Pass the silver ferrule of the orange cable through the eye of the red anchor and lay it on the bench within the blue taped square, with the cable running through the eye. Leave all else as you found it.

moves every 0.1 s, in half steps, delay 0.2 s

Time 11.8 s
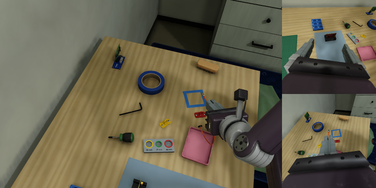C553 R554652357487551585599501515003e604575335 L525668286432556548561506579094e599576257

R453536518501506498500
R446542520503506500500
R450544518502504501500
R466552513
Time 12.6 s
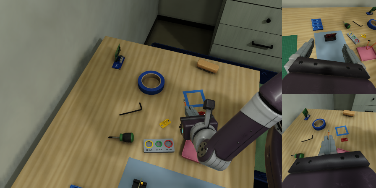C553 R541671363492550586600499509003e584587329 L525668286432556548561506579094e600576257

R548556496e483518477 Le500502500
R551554499497502500500
R551552499
R548548499498504499500
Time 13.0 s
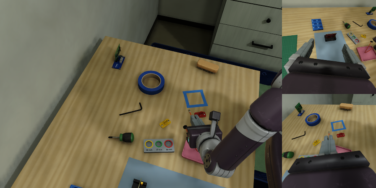C553 R550684362493550586600500508003e580592324 L525668286432556548561506579094e600576257

R544540501
R541534504e503518487
R540528505 Le498500499
R526516504
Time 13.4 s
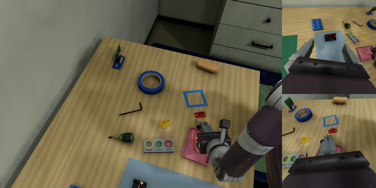C553 R560693362494551586600499507003e579598320 L525668286432556548561506579094e600577257

R509504502
Re517500511
hold
hold
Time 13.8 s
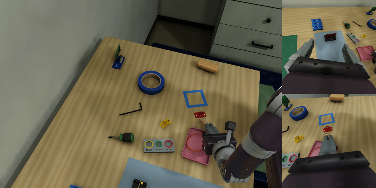C553 R563696362495551586600499507003e580600320 L525668286432556548561506579094e599576257

hold
hold
hold
hold
